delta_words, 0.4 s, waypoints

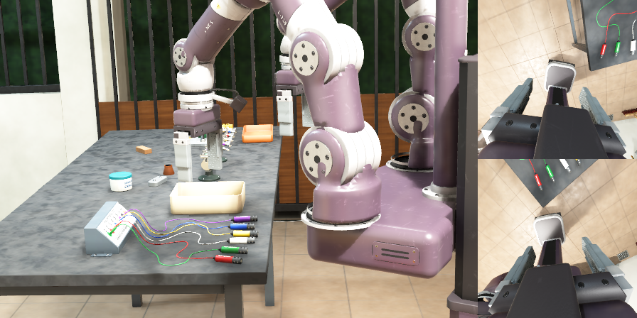R 113 323 1665, 0 100 0, 53 0 85, 94. L -91 369 1500, 0 100 0, 53 0 85, 94. Base. Camera 644, -1 23 97, 100 4 0

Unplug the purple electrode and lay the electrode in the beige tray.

R right 0 L right 0 B505372616
